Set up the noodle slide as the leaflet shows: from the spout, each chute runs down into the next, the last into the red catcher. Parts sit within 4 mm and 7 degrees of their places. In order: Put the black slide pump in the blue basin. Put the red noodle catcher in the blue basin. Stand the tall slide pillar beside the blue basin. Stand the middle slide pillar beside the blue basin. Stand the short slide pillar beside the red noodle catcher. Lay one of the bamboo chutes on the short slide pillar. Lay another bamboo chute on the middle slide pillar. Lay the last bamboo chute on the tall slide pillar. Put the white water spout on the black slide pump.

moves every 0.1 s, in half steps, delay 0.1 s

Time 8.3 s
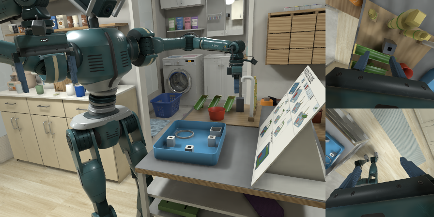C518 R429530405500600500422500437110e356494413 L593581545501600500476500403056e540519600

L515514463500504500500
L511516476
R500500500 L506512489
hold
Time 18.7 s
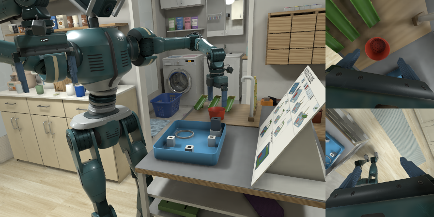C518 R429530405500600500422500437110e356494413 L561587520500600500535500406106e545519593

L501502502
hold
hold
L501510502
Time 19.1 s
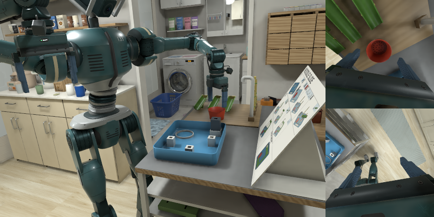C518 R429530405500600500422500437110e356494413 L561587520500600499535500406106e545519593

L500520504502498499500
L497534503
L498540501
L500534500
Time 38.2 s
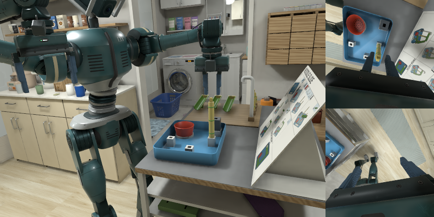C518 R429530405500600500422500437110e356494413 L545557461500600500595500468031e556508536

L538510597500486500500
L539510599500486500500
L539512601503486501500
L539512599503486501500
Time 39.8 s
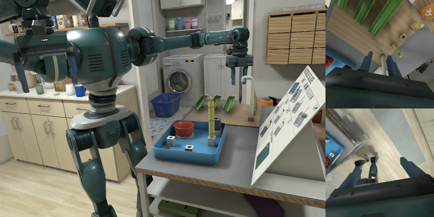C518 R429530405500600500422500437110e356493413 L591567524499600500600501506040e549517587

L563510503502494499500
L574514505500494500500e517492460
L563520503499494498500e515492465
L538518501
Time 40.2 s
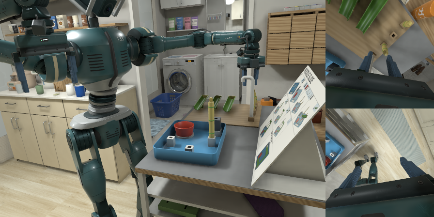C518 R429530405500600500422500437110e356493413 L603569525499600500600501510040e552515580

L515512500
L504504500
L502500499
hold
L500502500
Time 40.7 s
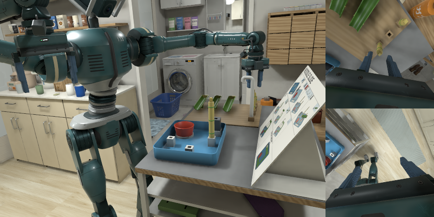C518 R429530405500600500422500437110e356494413 L606571525500600500599500510040e553516579

L498514501
L498530501
L498550501
L500560500
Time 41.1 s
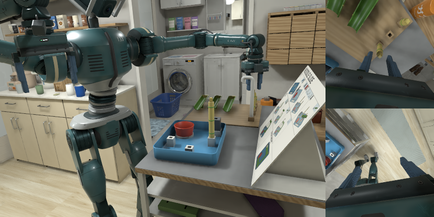C518 R429530405500600500422500437110e356494413 L605579525500600500599500510040e553517579

L500552500
L500536500
L500518500
hold
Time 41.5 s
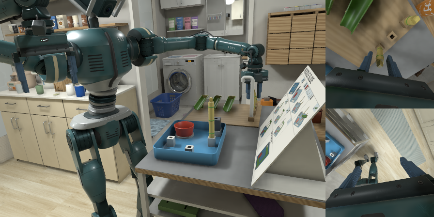C518 R429530405500600500422500437110e356494413 L605585525500600500599500510040e553519578

L500500500
L500500500500500500460
hold
hold
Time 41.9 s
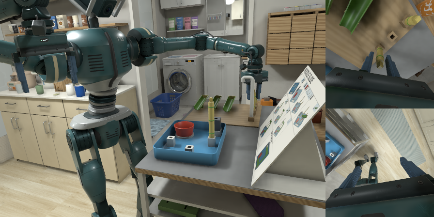C518 R429530405500600500422500437110e356494413 L605585525500600500599500510025e553519578

hold
hold
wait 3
L500490500
L500478500
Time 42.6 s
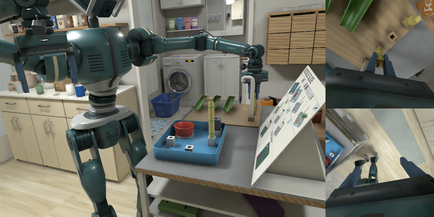C518 R429530405500600500422500437110e356494413 L605585525500600500599500510019e553519578

L500464500
L496456500
L480458498
L458462494
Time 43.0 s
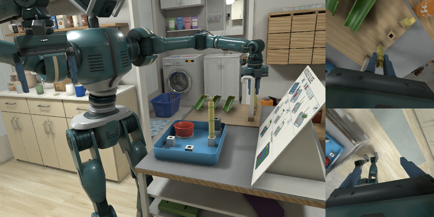C518 R429530405500600500422500437110e356494413 L604576525500600500599500510019e552517580

L432466490500498500500
L418468488
L428474490
L447482493
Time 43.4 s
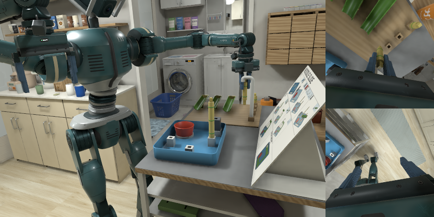C518 R429530405500600500422500437110e356494413 L590570523501600500599499511019e549517587

L452486490
L445486484
L428482470500498500500
L413480455
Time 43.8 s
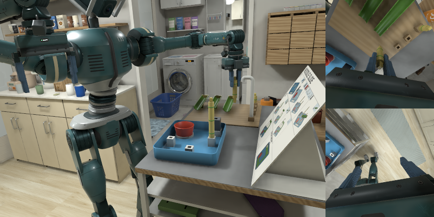C518 R429530405500600500422500437110e356494413 L579567521500600500599500511019e547517590

L412482438
L418488427499498503500e523484453
L428492414e530478434
L436494408
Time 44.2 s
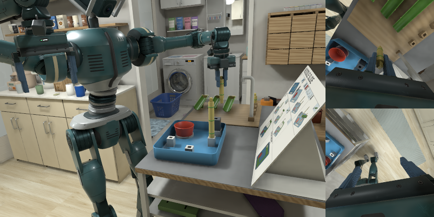C518 R429530405500600500422500437110e356493413 L560564507500600500599500513019e552514580

L441498404
L444500400498498501500
L446502401
L446500401
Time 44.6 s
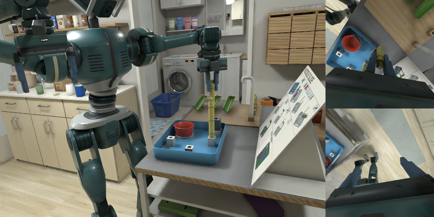C518 R429530405500600500422500437110e356494413 L546563484500600500599500514019e557511559

L448500400500498500500e503486392
L447500399e494486387
L448500400e487488394
L446502401498498501500
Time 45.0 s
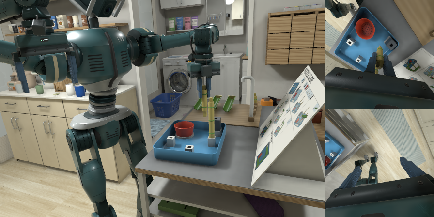C518 R429530405500600500422500437110e356494413 L536563466500600501599500515019e556508535

L446506401
L450512404
L453528411
L460544428
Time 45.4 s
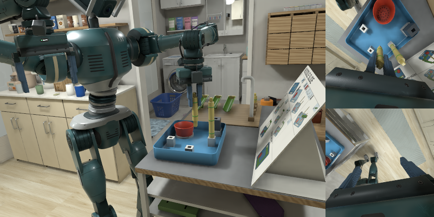C518 R429530405500600500422500437110e356494413 L524565445500600500599500516019e548510514

L476548456
L492540482
L498524496
L500508500500498500500
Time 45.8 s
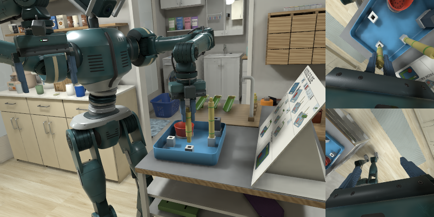C518 R429530405500600500422500437110e356494413 L519574437500600500599500516019e545514508

hold
L502500499500500500500
hold
L501500502
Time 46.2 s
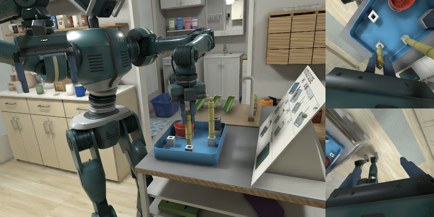C518 R429530405500600500422500437110e356494413 L519574437500600500599500516019e545514507

hold
L500500500
L500506500
L500512500
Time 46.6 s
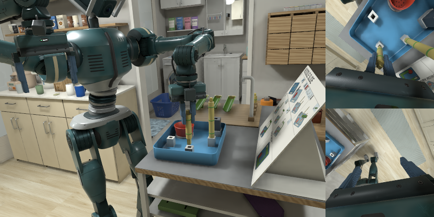C518 R429530405500600500422500437110e356494413 L519574437500600500599500516019e545514508

hold
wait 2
L500500500
L500502500
L500506500
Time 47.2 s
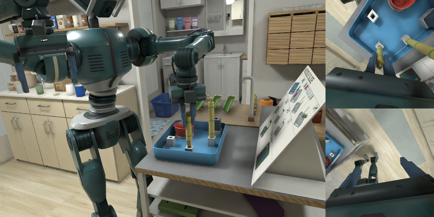C518 R429530405500600500422500437110e356494413 L519576437500600500599500516019e545515508

L500508500
L499510498
L498510501
L500512500
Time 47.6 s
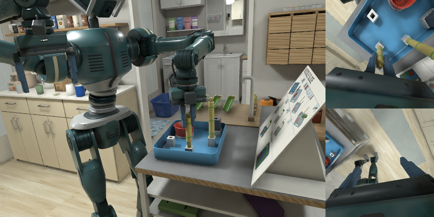C518 R429530405500600500422500437110e356494413 L519578437500600500599500516019e545516507

L500512500
L500510500
L500510500
L500510500
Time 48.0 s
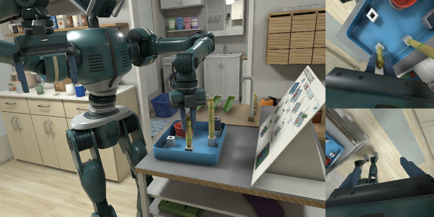C518 R429530405500600500422500437110e356494413 L519580437500600500599500516019e545517507

L500510500
L500510500
L498510501
L498508501
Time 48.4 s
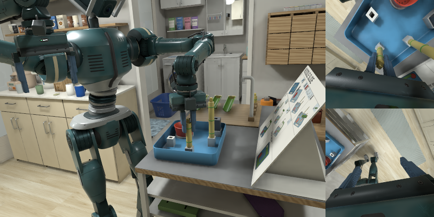C518 R429530405500600500422500437110e356494413 L519583437500600500599500516019e545518507

hold
hold
L500502500501500502512
hold
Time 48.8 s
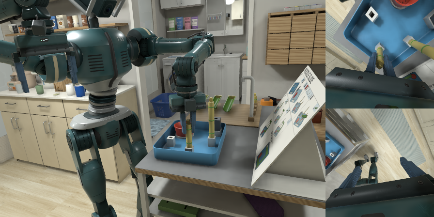C518 R429530405500600500422500437110e356494413 L519583437500600500599500516024e545518507

hold
hold
L500496500
L500490500
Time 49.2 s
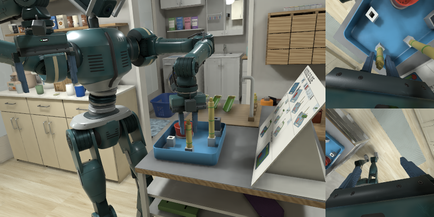C518 R429530405500600500422500437110e356494413 L519583437500600500599500516031e545518507

L500478500
L500466500
L502454499
L502446499
